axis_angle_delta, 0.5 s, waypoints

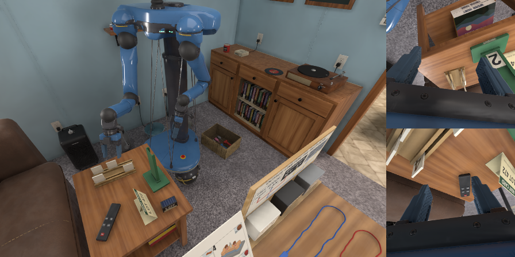R 600 1 197, 39 16 -91, -37 93 0, 68. L 258 188 160, 41 -12 -90, 79 54 29, 94. Base. Camera 1008 686 959, -69 -33 -65, -44 90 0

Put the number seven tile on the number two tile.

right position: 4.6 -13.0 -9.5; rotation: 0.00 0.00 1.00 32.8
